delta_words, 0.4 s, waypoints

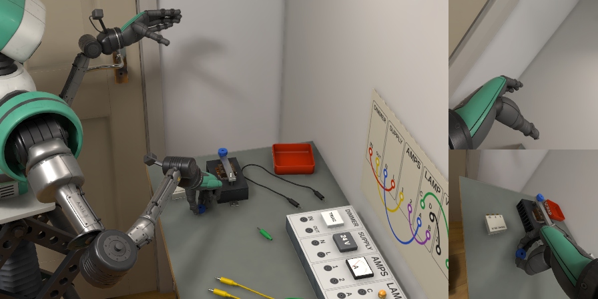R -66 1224 1502, -1 100 -1, 53 1 85, 18, tips 15 31 124, 24 62 125, 7 64 125, -10 42 59, -21 41 53. L -145 879 1840, 98 8 -20, -21 27 -94, 96, tips 15 12 123, 21 -106 124, 4 -106 125, -13 -107 122, -28 -104 102. Camera 1242, 0 57 82, 100 0 0

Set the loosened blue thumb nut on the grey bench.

R right 0 open 5t500497500i500503500m500503500l500500499 L right 0
